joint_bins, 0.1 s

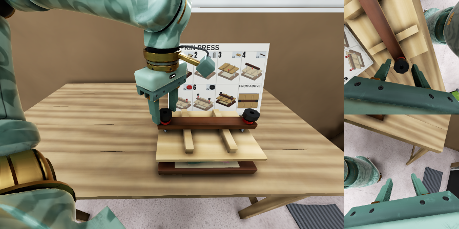R joints 144 101 -83 141 156 -118 20, 363 -341 148, 34 25 -91, 87 -45 20, 50. L joints 170 44 -124 125 161 -97 -1, 416 196 158, -1 0 -100, -100 7 1, 56. Torso joints 140. Base. Head 34 41. Camera 234 47 356, 62 43 -66, 57 -82 0

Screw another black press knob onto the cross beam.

128 128 128 128 128 128 128 116 128 128 128 128 128 128 128 122 128 128 128 128 128 128
